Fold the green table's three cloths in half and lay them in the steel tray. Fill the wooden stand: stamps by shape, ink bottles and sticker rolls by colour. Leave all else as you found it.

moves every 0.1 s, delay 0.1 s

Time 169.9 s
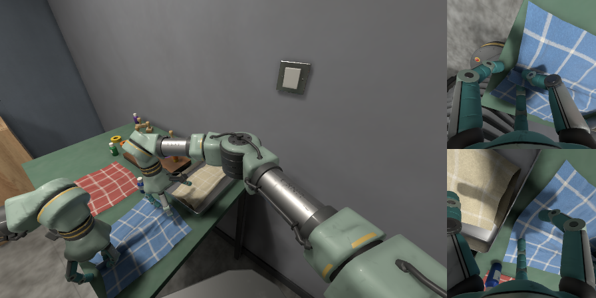C535 R454631347516599495440505420108t500397635i535520646m464521647e512565331 L422633303503600496461505592023t500509646i535479646m493494646e369569258 E481535

R502504499
hold
hold
R503501497
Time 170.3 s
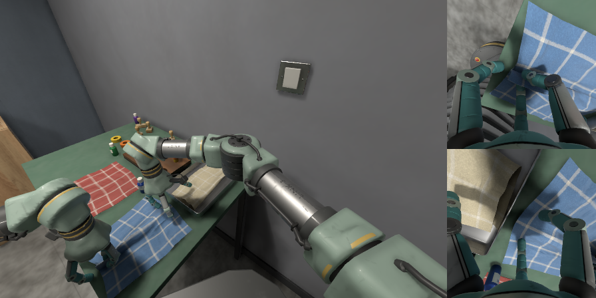C535 R454632347516599495440505420108t500397635i535520646m464521647e512566331 L422633303503600496461505592023t500509646i535479646m493494646e369569258 E481535

R504501496
R505501495
R506501494m501500500
R506501493
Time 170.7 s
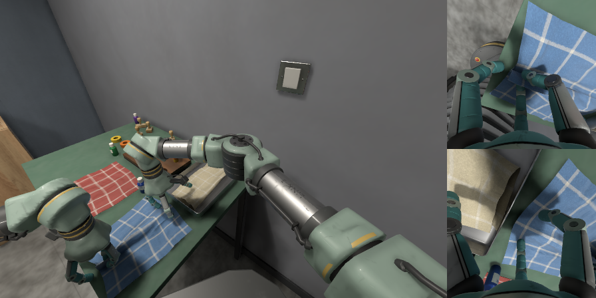C535 R454632346515599495440505420109t500397635i535520646m462520647e514566331 L422633303503600496461505592023t500509646i535479646m493494646e369569258 E481535

R507501493
R507501493
R507501493
R506501493e503507500
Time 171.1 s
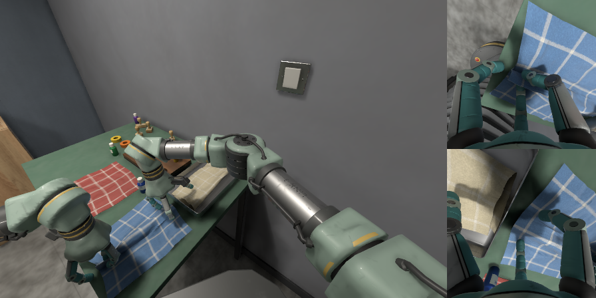C535 R455632345515599496440505420109t500397635i535520646m461520646e516566332 L422633303503600496461505592023t500509646i535479646m493494646e369569258 E481535

R506501493
R505501493501500501500
R503502493502500502500
R502502492503500504500
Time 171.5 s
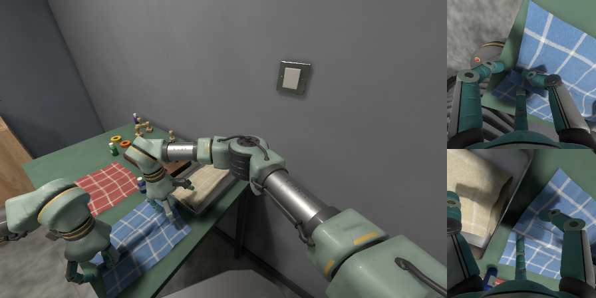C535 R456632343514599497440506420109t500397635i535520646m461519646e518568333 L422634302503600496461505592023t500509646i535479646m493494646e369569258 E481535

R501502492503499504500
R501502492503499505500
R501502493503500504500
R501501494502500503500
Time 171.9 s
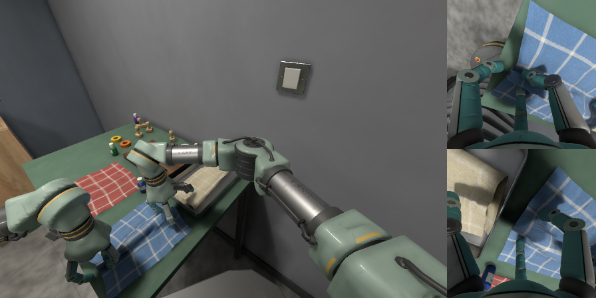C535 R456633341508600501440506420107t500397635i535520646m463518646e521570334 L422634302503600496461505592023t500509646i535479646m493494646e369569258 E481535

hold
hold
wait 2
Ri499499500m502502500
Ri491495502m510498502
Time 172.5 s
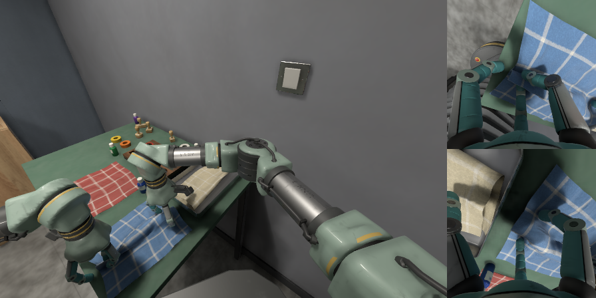C535 R456633341507600502440506421107t500397635i535520646m463518646e522571334 L422634302503600496461505592023t500509646i535479646m493494646e369569258 E481535

hold
Ri491495500m510498501
Ri489494499m513496500
Ri490495499m513496499
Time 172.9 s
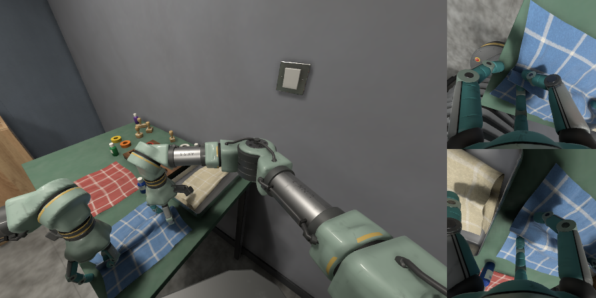C535 R456633341506600502440505420098t500397635i527515648m467516648e522571334 L422634303503600496461505592023t500509646i535479646m493494646e369569258 E481535

Ri493496499m513495498
Rm511496498
Rt500499500
hold
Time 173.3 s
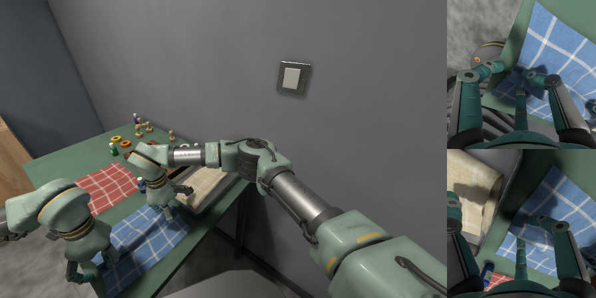C535 R456633341507600502440505420084t500397635i519511647m478512647e522571334 L422634303503600496461505592023t500509646i535479646m493494646e369569258 E481535

hold
Rt500501501
Ri495497500m505498500
Rt500502501i492495500m508496500
Ri492495500m509496500
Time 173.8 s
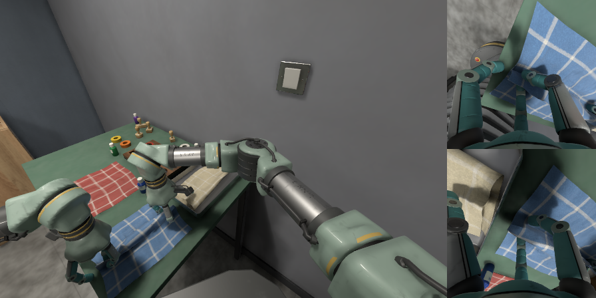C535 R456633341507600502440505420081t500396635i516510647m480511647e522571334 L422634303503600496461505592023t500509646i535479646m493494646e369569258 E481535

Ri490494498m510495499
Rt500498499i491495497m511494497
Rm511494496
hold
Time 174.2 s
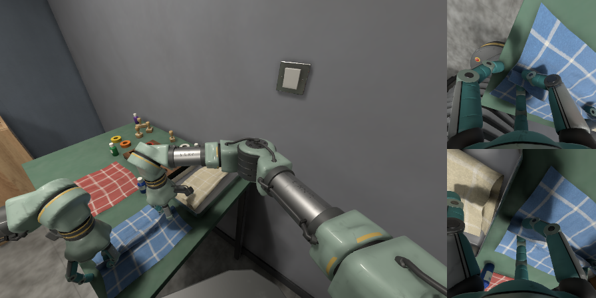C535 R456633340507600502440505420067t500397636i507504646m488507647e522571334 L422634303503600496461505592023t500509646i535479646m493494646e369569258 E481535

Rt500501501
hold
hold
R501493500t500501500 L501493499
R501487500500500501500 L501487499500500501500
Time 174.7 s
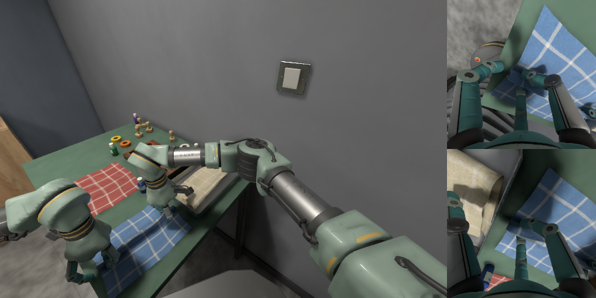C535 R456633341507600501440506420064t500397636i507502645m491504646e522571334 L422633302503600495461505592023t500509646i535479646m493494646e369569258 E481535

R501481500501500502500 L501481499501500501500
R501479500t500498499i497500499 L502480499501500502500
R501479500501500502500 L502479500
R501480500 L502479500501500501500
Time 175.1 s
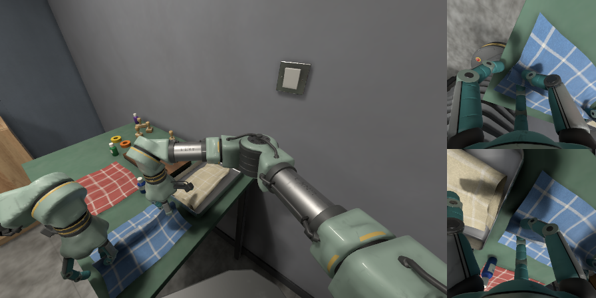C535 R456628341506600502440505421064t500396635i507502645m491504646e523568335 L422628302501600496461504592023t500509646i535479646m493494646e369567258 E481535

R501480501500500502500t500502501 L502479501501500501500
R501480501500500502500 L501479501
R501479501t500501500 L502479501501500502500
R501479502501500502500t500499499 L502479501
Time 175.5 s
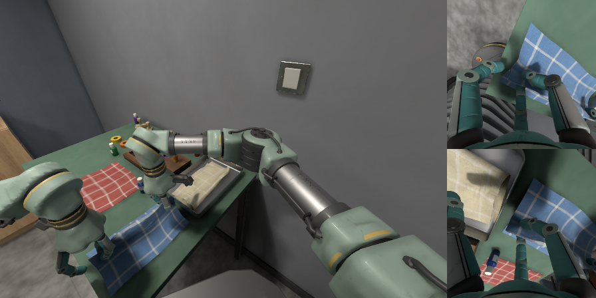C535 R456622341504600502439504421063t500398636i507502645m491504646e524564335 L422622303500600497461503592023t500508646i535479646m493494646e369563259 E481535

R501479502t500498499 L502479502
R502480503 L502479503501500501500
R503479505501500501500 L503480505
R504479507501500501500t500501501 L505480506502500501500
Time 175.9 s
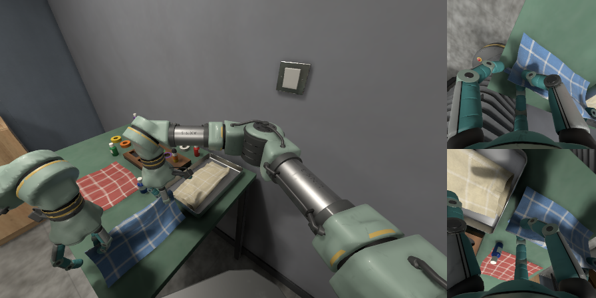C535 R456615342502600503439504421065t500396635i507502645m491504646e525560336 L423615304499600498461501592023t500508646i535479646m493494646e369558260 E481535

R505479510501500501500 L506480508
R505479512501500501500 L507479510502500501500
R506480513501500501500t500501501 L508479512
R507479514501500502500t500501500 L508479514501500502500
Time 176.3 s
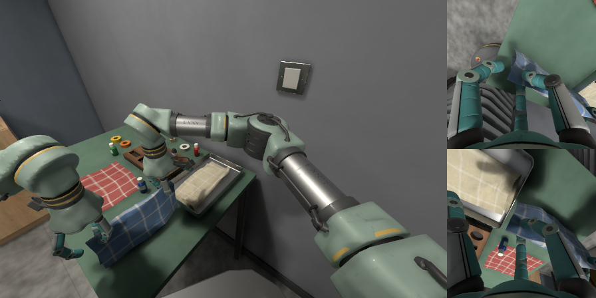C535 R457608347501600505439504421064t500397636i507502645m491504646e526554336 L424608307498600500461499592023t500508646i535479646m493494646e372553263 E481535

R508479515 L509479515
R508479517502500501500 L510479516502501501500
R509479518502500501500t500498499 L510479516502500501500
R508481517 L510481516502500501500
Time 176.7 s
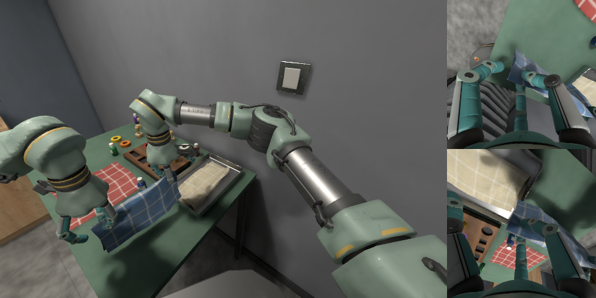C535 R459602351500600506439504421063t500398636i507502645m491504646e528551336 L427602312497600502462497592023t500508646i535479646m493494646e374550266 E481535

R506486513501500501500 L508486511
R504492506t500501501 L505492506
hold
hold
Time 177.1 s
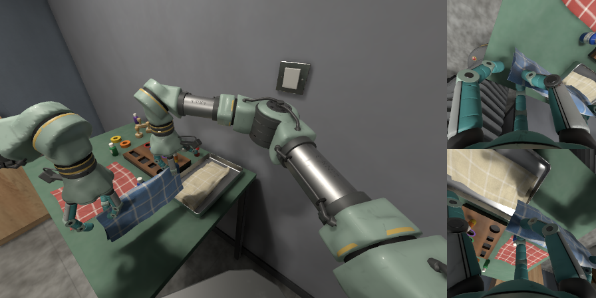C535 R460598356499600507439505421064t500397635i507502645m491504646e529547336 L429598316496600503461496592023t500508646i535479646m493494646e377546270 E481535

Rt500501500
hold
hold
Rt500498499
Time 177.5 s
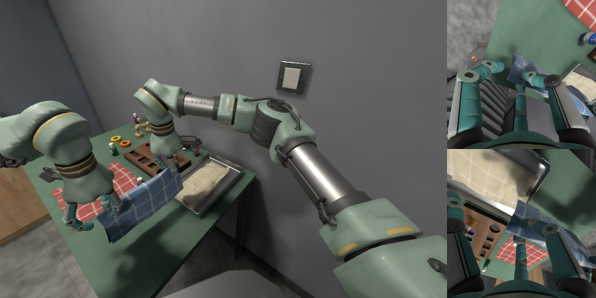C535 R460598356499600507439505421063t500398636i507502645m491504646e530547336 L429598316496600503461496592023t500508646i535479646m493494646e378546270 E481535

hold
hold
Rt500514508
Rt500512507
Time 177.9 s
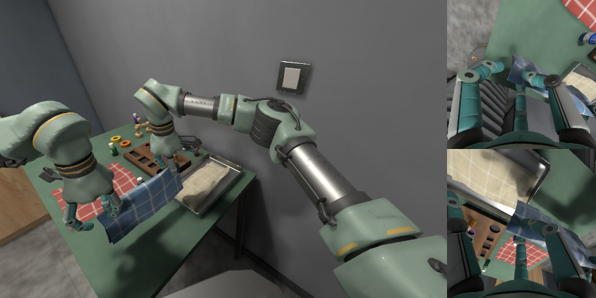C535 R460598356499600507439505421063t500399637i507502645m491504646e530547336 L429598316496600503461496592023t500508646i535479646m493494646e377546270 E481535

Rt500518510
Rt500527511
Rt500528510
Rt500522506
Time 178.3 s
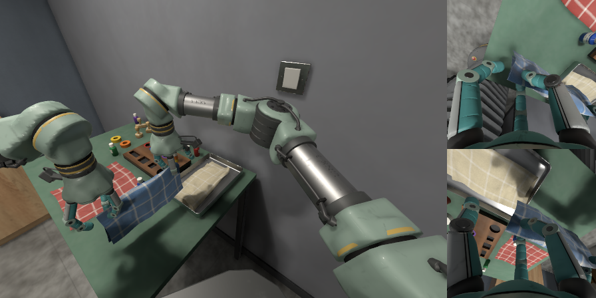C535 R460598356499600507439505421046t500424649i507502645m491504646e530547336 L429598316496600503461496592023t500508646i535479646m493494646e377546270 E481535

Rt500514502
Rt500511500
Rt500509499
Rt500509498
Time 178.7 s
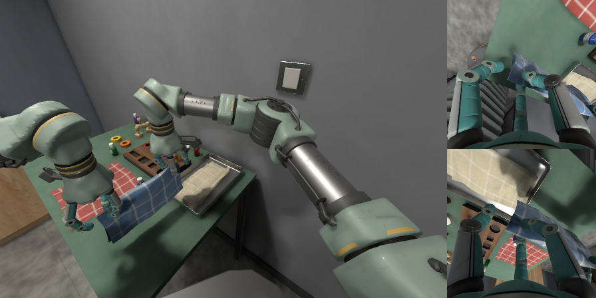C535 R460598356499600507439505421031t500446652i507502645m491504646e530547336 L429598316496600503461496592023t500508646i535479646m493494646e377546270 E481535

Rt500509498
Rt500510497
Rt500511497
Rt500510496
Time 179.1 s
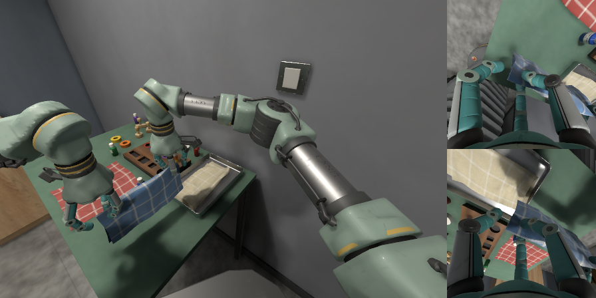C535 R460598356499600507439505421023t500458649i507502645m491504646e530547336 L429598316496600503461496592023t500508646i535479646m493494646e377546270 E481535

R502499501 L502499501
R504499505 L504499504
R507499511501500501500 L507499510501500501500
R511499517502500501500 L511499517
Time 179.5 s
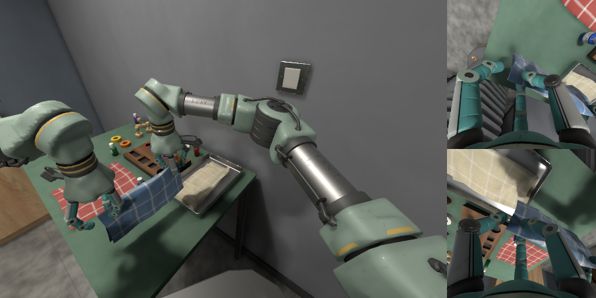C535 R461598357499600507439505421019t500464646i507502645m491504646e530547336 L429598318496600503461496592023t500508646i535479646m493494646e379546271 E481535

R514499524503500501500 L515499524501500502500
R518499531504500501500 L518499531501500502500
R520499535505500501500 L520500535502500503500
R521499537505500501500 L521500537502500503500
